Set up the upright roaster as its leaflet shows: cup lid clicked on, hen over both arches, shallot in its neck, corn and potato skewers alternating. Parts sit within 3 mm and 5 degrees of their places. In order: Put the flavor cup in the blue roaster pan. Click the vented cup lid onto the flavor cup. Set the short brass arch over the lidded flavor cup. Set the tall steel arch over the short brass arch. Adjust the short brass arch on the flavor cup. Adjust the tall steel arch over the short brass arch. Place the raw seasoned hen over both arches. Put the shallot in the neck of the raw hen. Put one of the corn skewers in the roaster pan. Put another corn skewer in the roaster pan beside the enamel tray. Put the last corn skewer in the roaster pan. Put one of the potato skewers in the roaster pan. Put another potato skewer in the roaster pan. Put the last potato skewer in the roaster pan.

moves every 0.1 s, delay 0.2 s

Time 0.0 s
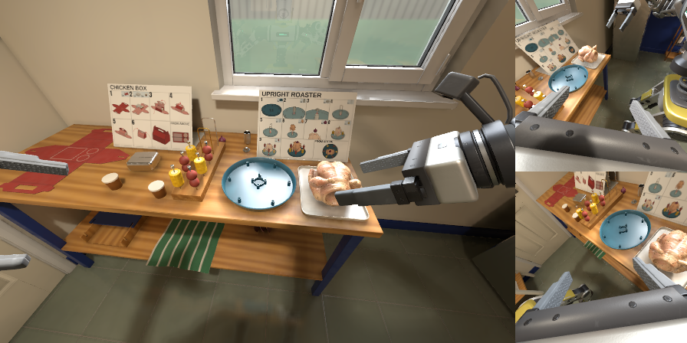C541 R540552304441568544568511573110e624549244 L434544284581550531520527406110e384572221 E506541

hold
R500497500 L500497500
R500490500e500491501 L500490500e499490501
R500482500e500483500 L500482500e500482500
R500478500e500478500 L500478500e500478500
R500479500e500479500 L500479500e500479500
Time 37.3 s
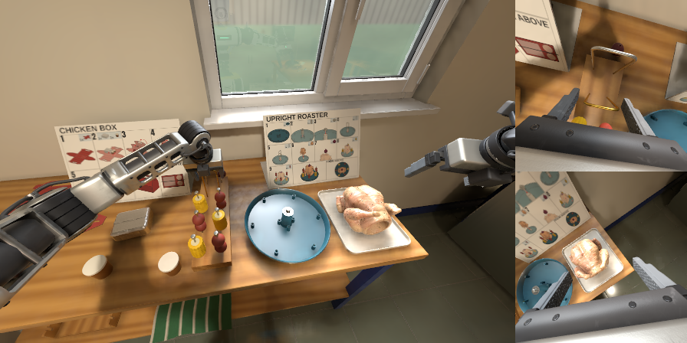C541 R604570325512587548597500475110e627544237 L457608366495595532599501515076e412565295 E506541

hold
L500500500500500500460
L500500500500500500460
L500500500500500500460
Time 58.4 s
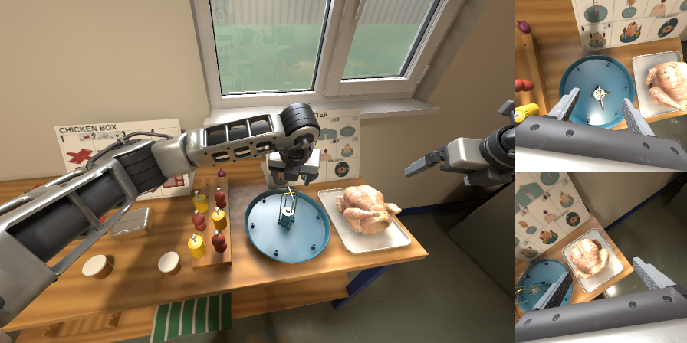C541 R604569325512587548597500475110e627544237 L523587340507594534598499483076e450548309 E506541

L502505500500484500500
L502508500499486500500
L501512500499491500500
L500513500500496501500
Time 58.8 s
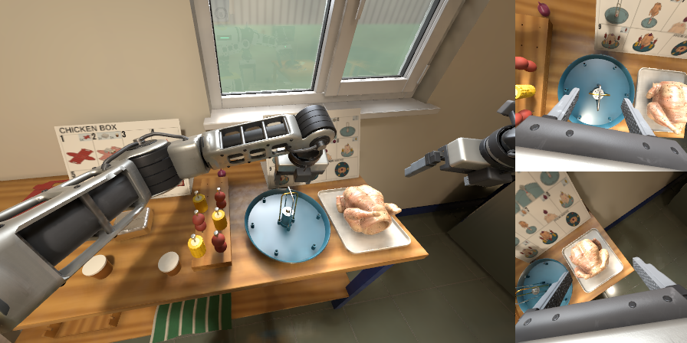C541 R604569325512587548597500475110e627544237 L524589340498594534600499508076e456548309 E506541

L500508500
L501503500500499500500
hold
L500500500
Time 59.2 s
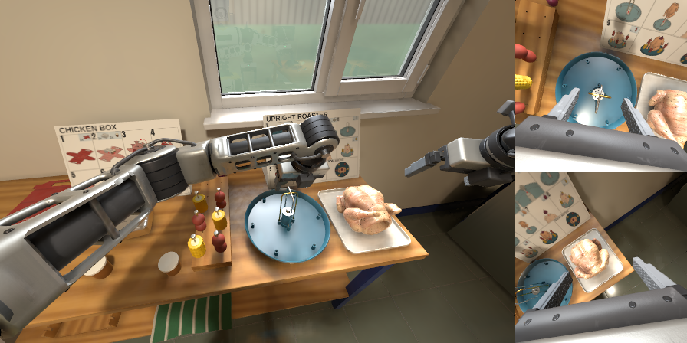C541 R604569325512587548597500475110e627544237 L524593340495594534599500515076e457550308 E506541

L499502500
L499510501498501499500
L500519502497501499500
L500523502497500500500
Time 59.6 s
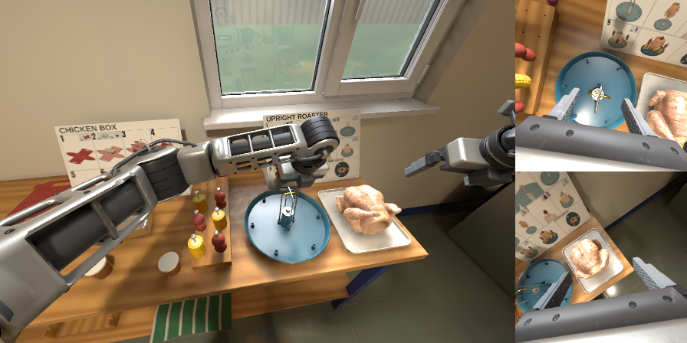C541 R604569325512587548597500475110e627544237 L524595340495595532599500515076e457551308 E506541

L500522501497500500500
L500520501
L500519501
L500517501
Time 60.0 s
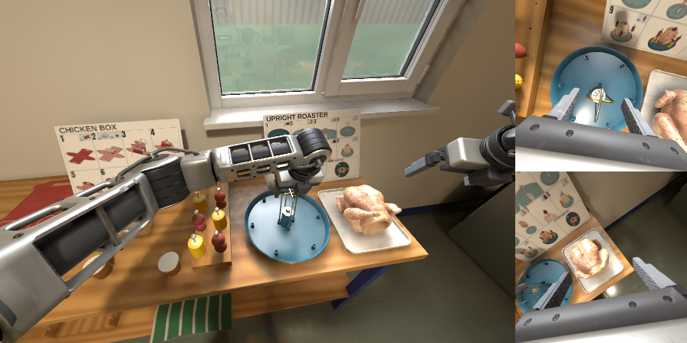C541 R604569325512587548597500475110e627544237 L524603341495596529599500515076e457555306 E506541

L500513501
L500507500
L500502500
hold
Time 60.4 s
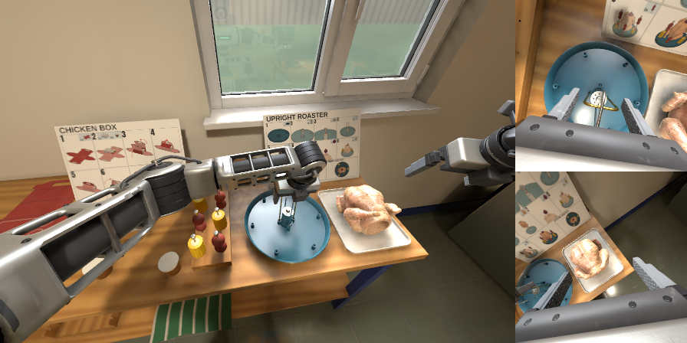C541 R604569325512587548597500475110e627544237 L524610341495596529599500515076e457557305 E506541

hold
L500500500500500500460
L500500500500500500460
L500500500500500500460
L500500500500500500490
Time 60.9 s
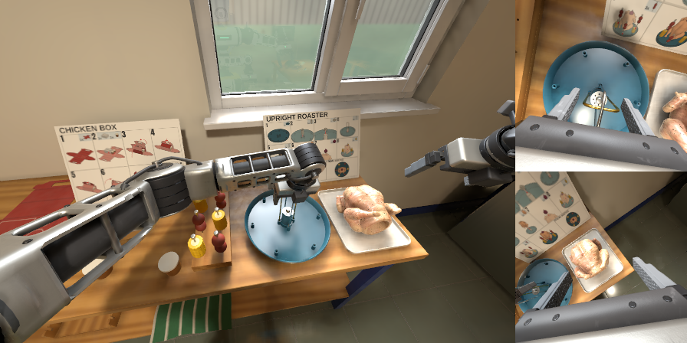C541 R604569325512587548597500475110e627544237 L524610341495596529599500515053e457557305 E506541

L500500500500500500490
L500500500500500500490
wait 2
L500499500
L500497500
L500496501
hold
L500499500
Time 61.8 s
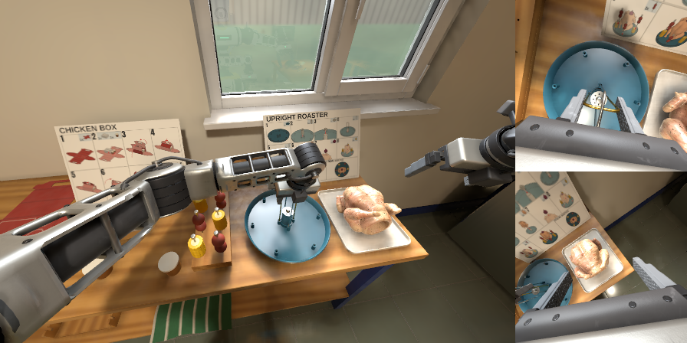C541 R604569325512587548597500475110e627544237 L524610341496596529599500515053e457557306 E506541

hold
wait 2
L500500499501500500500
L501500497503500500500
L501501497504500501500
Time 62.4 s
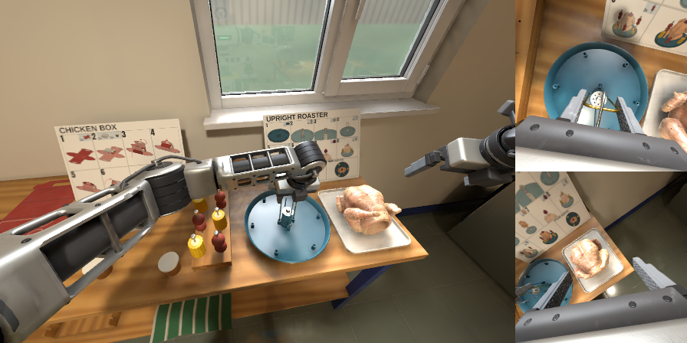C541 R604569325512587548597500475110e627544237 L524609342496596529599500515053e457557306 E506541

L500501498503500501500
L500502500502500500500
L500504502502500500500
L500504502501500500500
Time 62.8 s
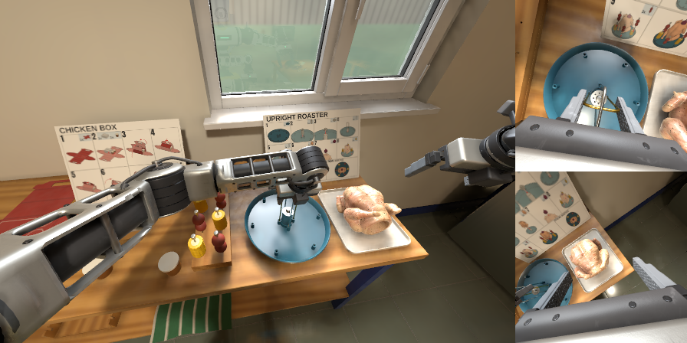C541 R604569325512587548597500475110e627544237 L524609340495594533599500515053e457558305 E506541

L500502501500500500500
L500502500499500500500
hold
L500502500499500500500
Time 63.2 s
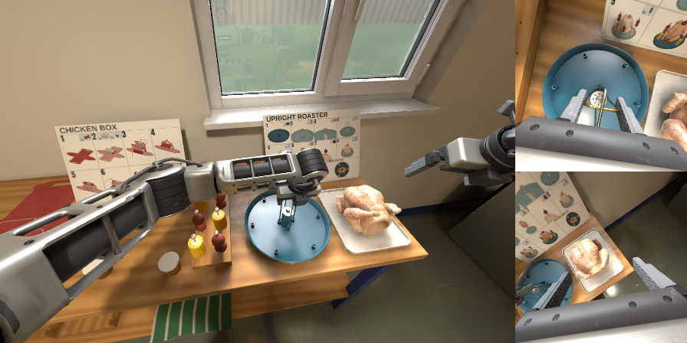C541 R604569325512587548597500475110e627544237 L524610341495594534599500515053e457558305 E506541

hold
hold
hold
L500500499500500500500
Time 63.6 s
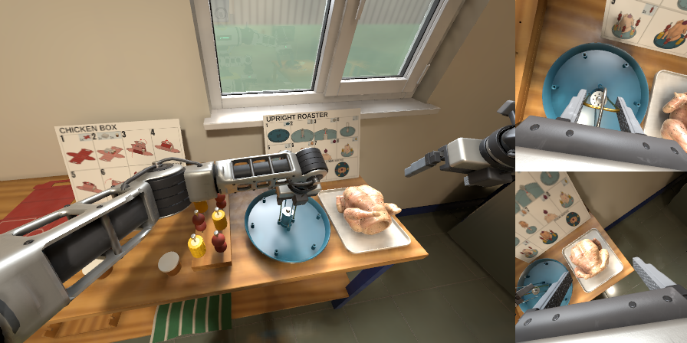C541 R604569325512587548597500475110e627544237 L524610341495594533599500515053e457558305 E506541

L500498498502500500500
L500497499
L500500500502500500500
L500503500
L500503500
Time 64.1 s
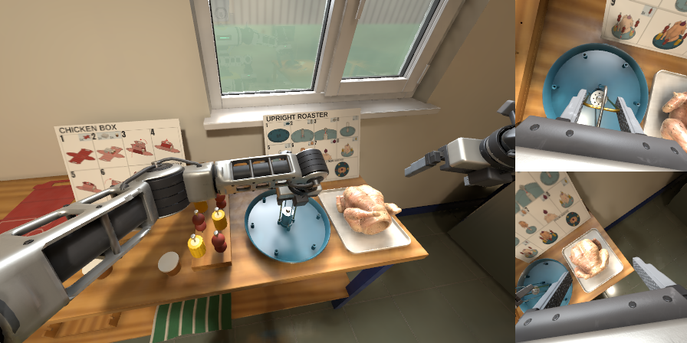C541 R604569325512587548597500475110e627544237 L524610341495594535599500515053e457558305 E506541

L500502501499500500500
L500502500
L500502500499500500500
hold
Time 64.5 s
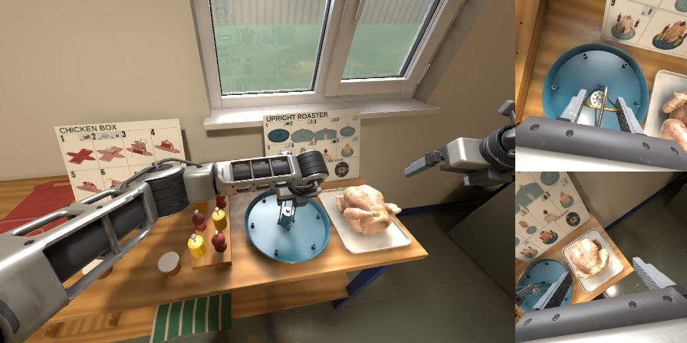C541 R604569325512587548597500475110e627544237 L524610341495594535599500515053e457558305 E506541

hold
L500500500500500500500
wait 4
L500500500500500500523
hold
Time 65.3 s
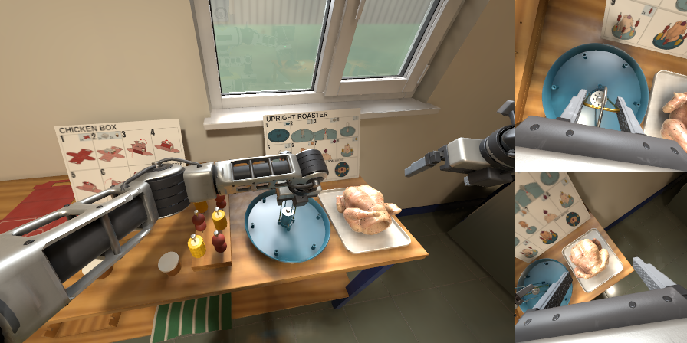C541 R604569325512587548597500475110e627544237 L524610341495594535599500515053e457558305 E506541

hold
hold
L500496498
L501486494
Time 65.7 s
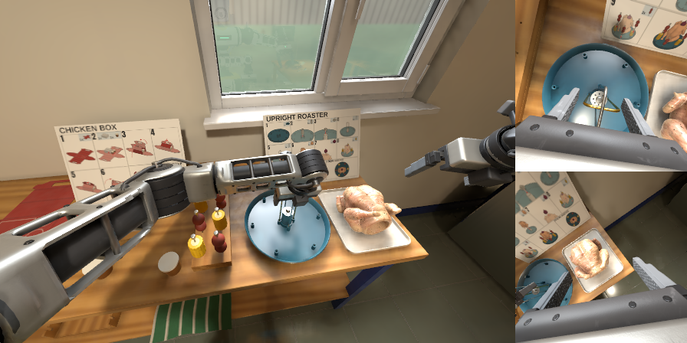C541 R604569325512587548597500475110e627544237 L524610341495594535599500515076e457558305 E506541

L502476490
L502469488499500500500
L502469488
L502476491
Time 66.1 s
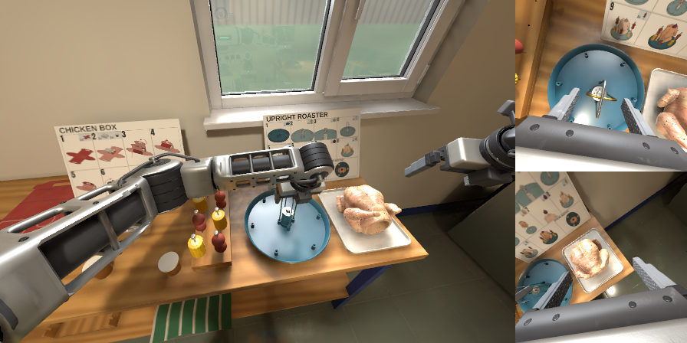C541 R604569325512587548597500475110e627544237 L525601337495594534599500515076e457554307 E506541

L501485494
hold
L500499500
hold
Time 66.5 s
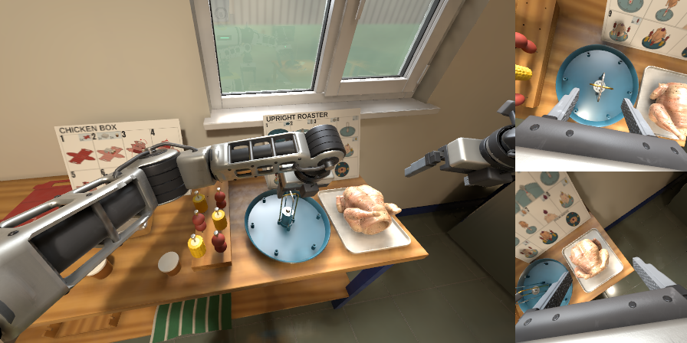C541 R604569325512587548597500475110e627544237 L525593334495594534599500515076e457551308 E506541

hold
L500489500500502500508
L500480501500505500500
L500484502500510500500
L501493502500514500500
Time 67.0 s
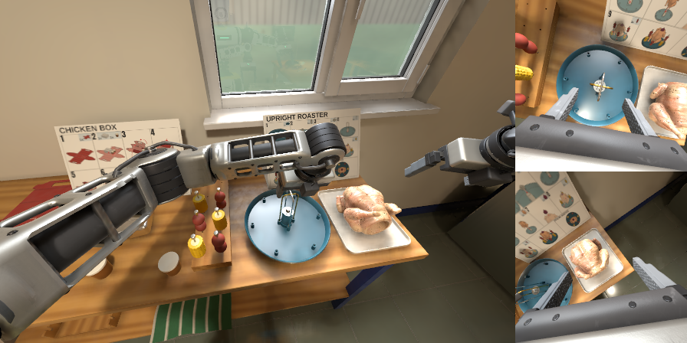C541 R604569325512587548597500475110e627544237 L525590334496594534599500512084e457549308 E506541

L501496504500516500500
L500498503500518500500
L501499502500519500500
L501500503500518500500
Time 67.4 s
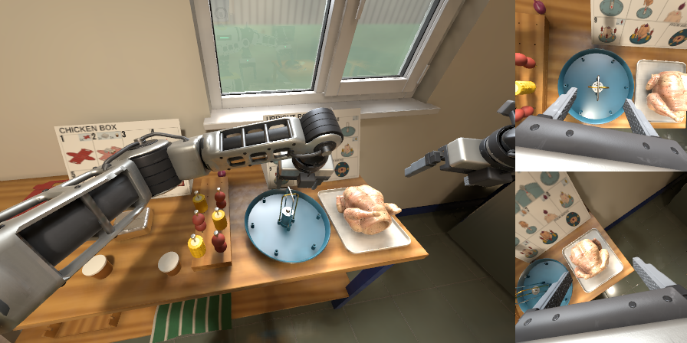C541 R604569325512587548597500475110e627544237 L526586335503594534600500490084e453547309 E506541

L501499502500518500500
L500499502500518500500
L500499502500518500500
L501499502500518500500
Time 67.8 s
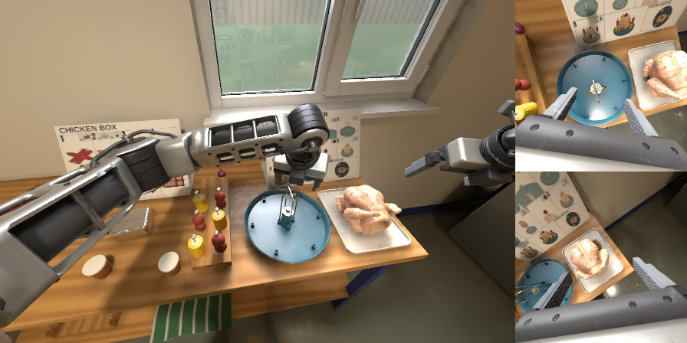C541 R604569325512587548597500475110e627544237 L526586336513594532593500462084e448547310 E506541

L501499502500518500500
L500499502500518500500
L500499502500518500500
L500499502500518500500
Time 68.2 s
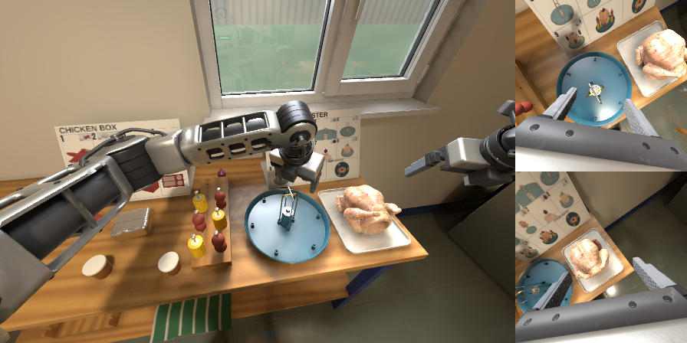C541 R604569325512587548597500475110e627544237 L526586337521594527579501438084e444546310 E506541

L501499502500518500500
L501499501500518500500
L500499501499518500500
L499499502499517500500
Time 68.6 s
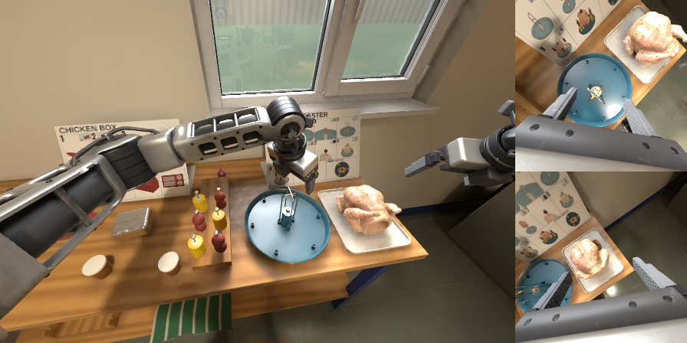C541 R604569325512587548597500475110e627544237 L526585338528594520558501419084e442546310 E506541

L499499502500517500500
L500500501500518500500
L500502501500517500500
L500506501500514500500
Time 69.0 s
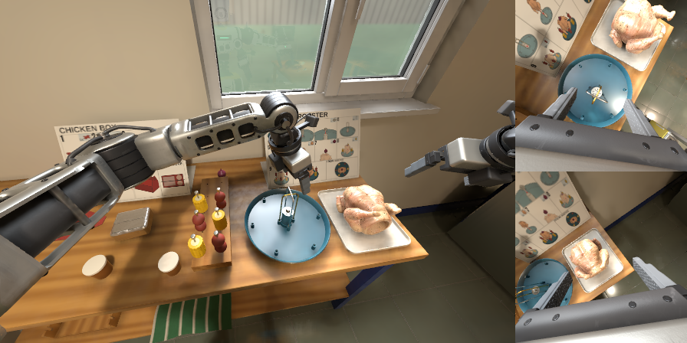C541 R604569325512587548597500475110e627544237 L526585338532594512534500406084e441545310 E506541

L500511500500510500500
L500513500500505500500
L500508500
L500503500
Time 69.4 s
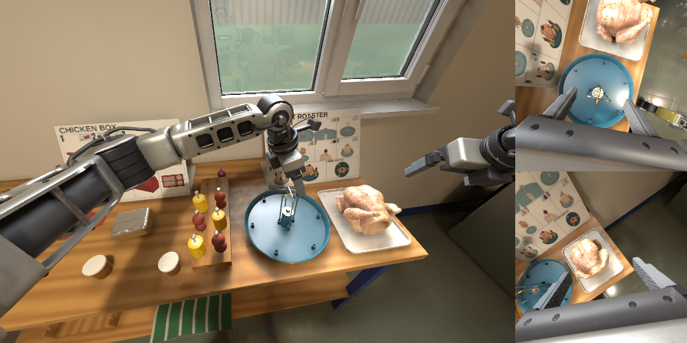C541 R604569325512587548597500475110e627544237 L526588339533594505516500401084e441547310 E506541

L500501500500500500500
hold
L500501500
L499509500
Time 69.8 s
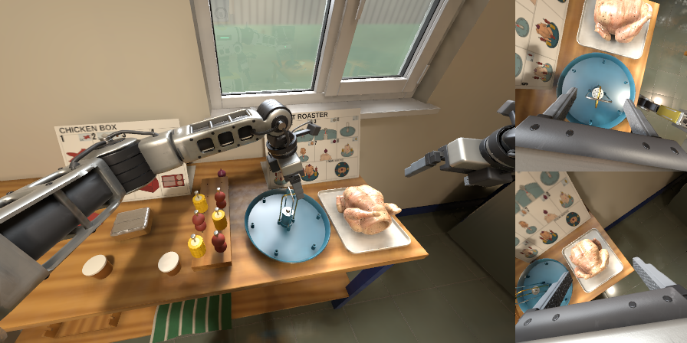C541 R604569325512587548597500475110e627544237 L526590339534594505515500401084e441547310 E506541

L499518500500500499500
L499523500
L500523500
L500521500
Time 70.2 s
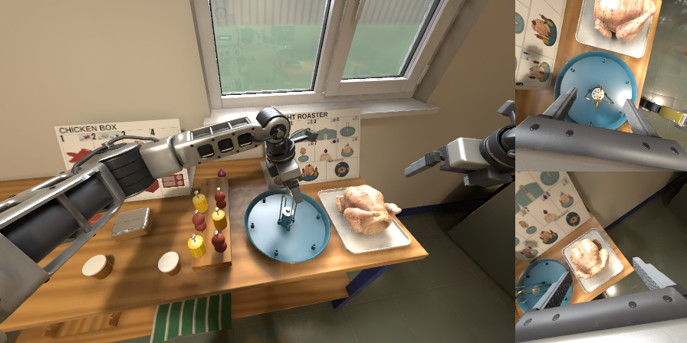C541 R604569325512587548597500475110e627544237 L526597339534594505515500401084e441551309 E506541

L500519500
L500516500
L500514500
L500508500
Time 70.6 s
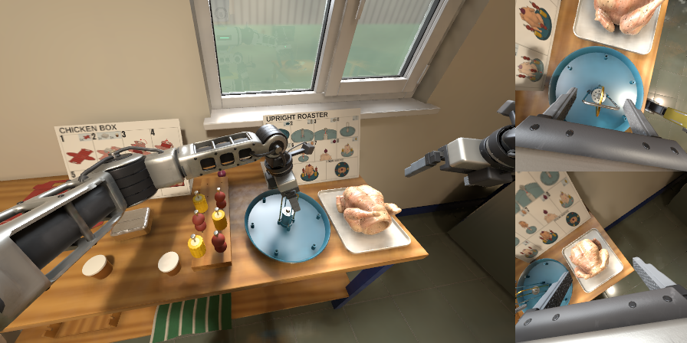C541 R604569325512587548597500475110e627544237 L526605339534594505515500401084e441555307 E506541

hold
L500500500
hold
L500500500500500500460
L500500500500500500460
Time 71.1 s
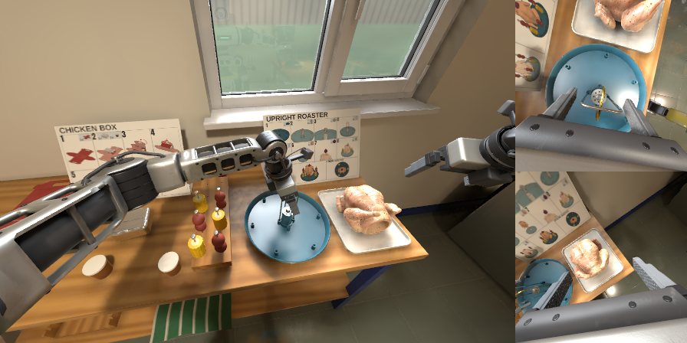C541 R604569325512587548597500475110e627544237 L526607339535594505515500401084e441556307 E506541

L500500500500500500460
L500500500500500500490
L500500500500500500490
L500500500500500500490
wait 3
L500498500
L500495500
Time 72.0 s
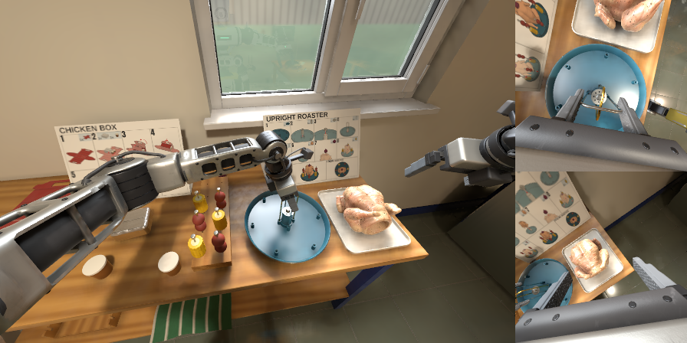C541 R604569325512587548597500475110e627544237 L526607339535594505515500401061e441556307 E506541

L500494500
L500495500
hold
hold
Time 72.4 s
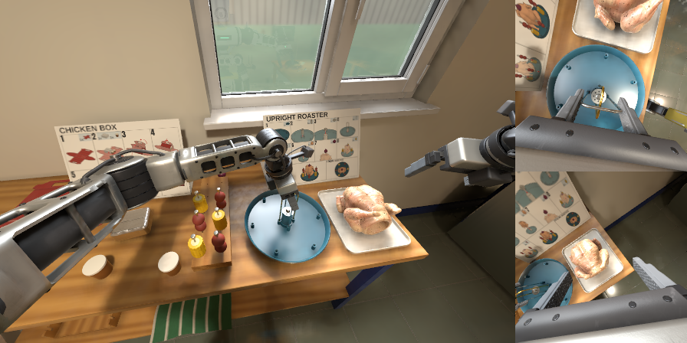C541 R604569325512587548597500475110e627544237 L526605339535594505515500401061e441555307 E506541

hold
L500501500
L500503500500500502500
L500505500
L499505501
L498506500500500501500
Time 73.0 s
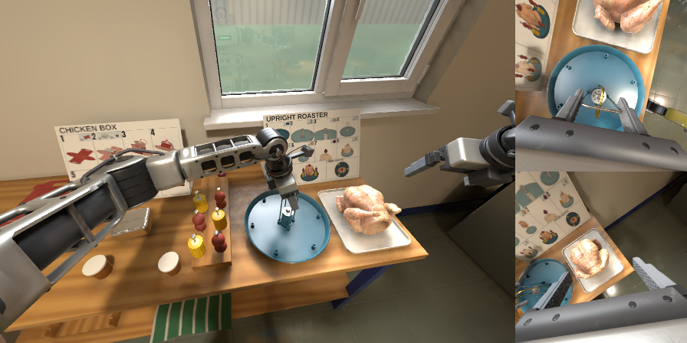C541 R604569325512587548597500475110e627544237 L526606339533594505515500401061e442555308 E506541

L499504500
L500502500500500500500
hold
L500502500500500499500
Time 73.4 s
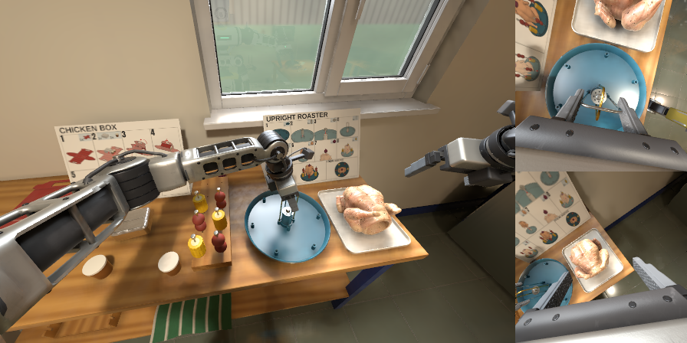C541 R604569325512587548597500475110e627544237 L526607339533594505515500401061e442555307 E506541

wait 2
L500501500
L501499500
L501497500500500501500
L501498500500500502500
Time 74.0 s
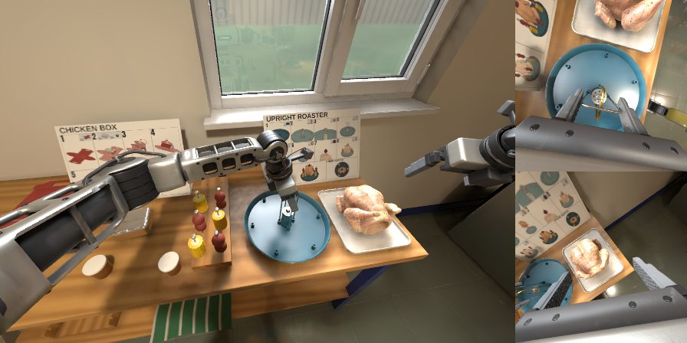C541 R604569325512587548597500475110e627544237 L526607339534594505515500401061e441556307 E506541

L500502500
L499504500
hold
L500502501500500500500
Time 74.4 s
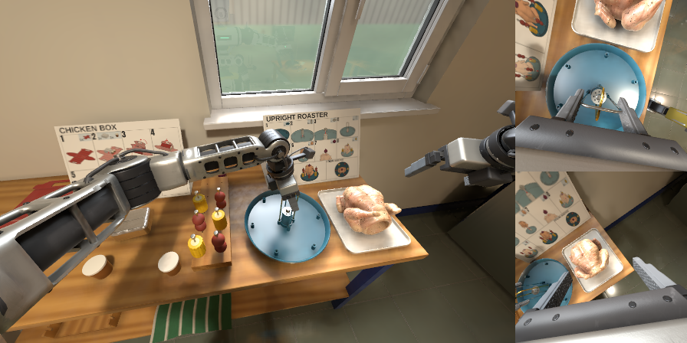C541 R604569325512587548597500475110e627544237 L526607339533594505515500401061e442555307 E506541

L500502501500500499500
hold
hold
L500500500500500500500
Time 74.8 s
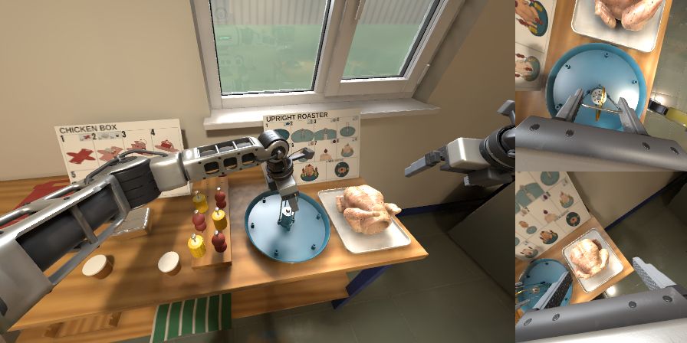C541 R604569325512587548597500475110e627544237 L526607339533594505515500401061e442555307 E506541

hold
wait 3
L500500500500500500523
hold
hold
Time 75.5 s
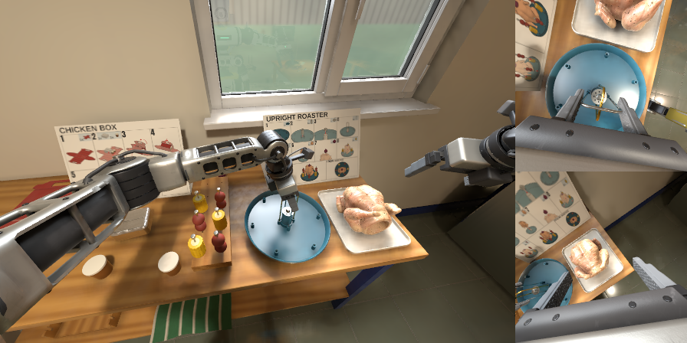C541 R604569325512587548597500475110e627544237 L526607339533594505515500401068e442555307 E506541

hold
L498495500
L495485499
L491475499
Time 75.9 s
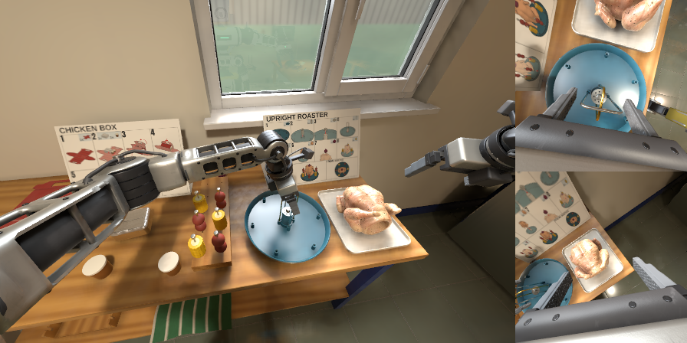C541 R604569325512587548597500475110e627544237 L526606339533594505515500401084e441555307 E506541

L489468498
L489469498
L492476499
L495485500
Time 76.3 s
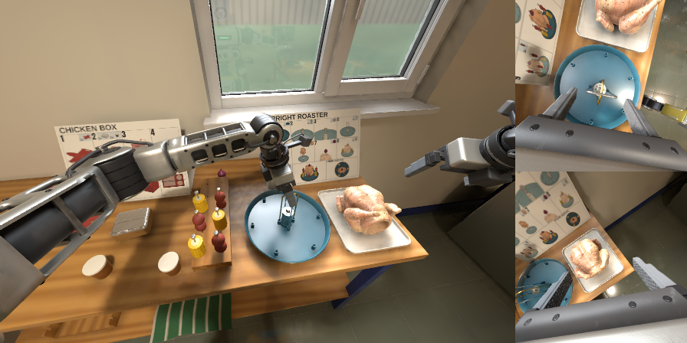C541 R604569325512587548597500475110e627544237 L521594338534594505515500401084e436550309 E506541

hold
hold
hold
L504509500500500499500
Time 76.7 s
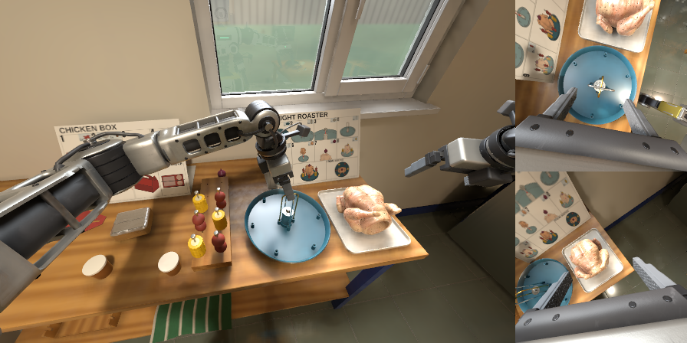C541 R604569325512587548597500475110e627544237 L520590338533594505515500401084e435548309 E506541

L509518501
L510522501501501499500
L509522501501501499500
L506521501
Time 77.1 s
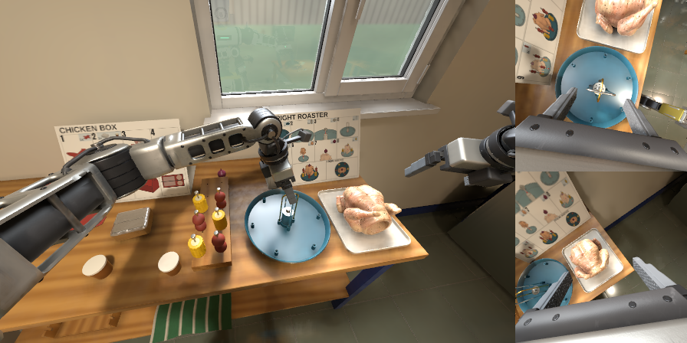C541 R604569325512587548597500475110e627544237 L523596338535594505514500401084e437551308 E506541

L504520501
L503517501
L503514500
L502508500
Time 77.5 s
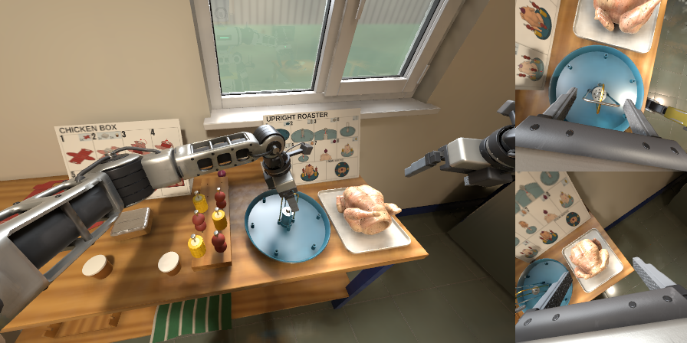C541 R604569325512587548597500475110e627544237 L525605339535594505514500401084e440555307 E506541

hold
hold
hold
L500500500500500499460
L500500500500500500460
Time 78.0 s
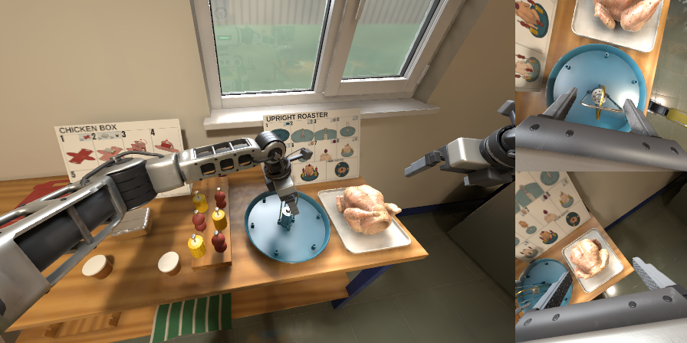C541 R604569325512587548597500475110e627544237 L526607339535593505514500401084e440556307 E506541

L500500500500500500460
L500500500500500500490
L499500500500500500490
L499500500500500500490
hold
